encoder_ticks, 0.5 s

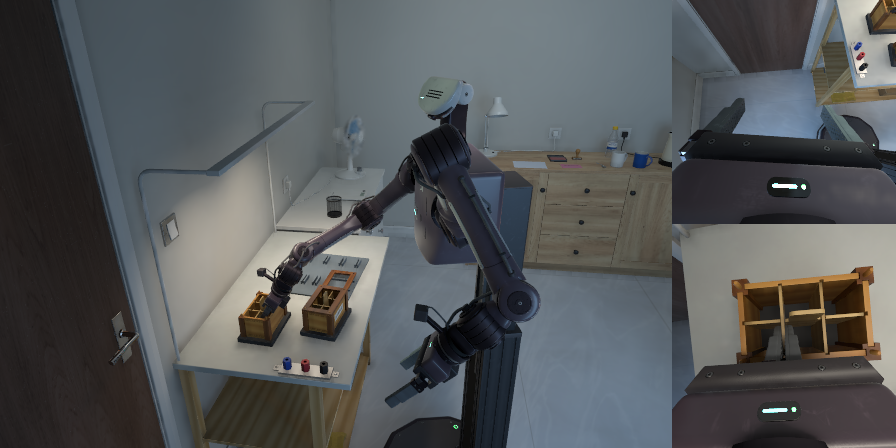R joints 38 26 -56 69 -28 -56 -86, 631 -177 80, 50 -16 -85, -30 -95 0, 3. L joints 154 32 91 122 75 20 -84, 269 511 377, 65 -21 -73, -38 -92 -8, 110. Torso joints 860. Base. Camera 394 1252 1055, -2 -91 -41, -100 4 -4
2478,2339,1412,2831,1731,1412,1064,3,3797,2409,3080,3433,2900,2277,1097,110,860,0,0,2048

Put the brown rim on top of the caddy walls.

2474,2345,1414,2843,1729,1410,1067,18,3797,2409,3080,3433,2900,2276,1097,110,861,0,0,2048
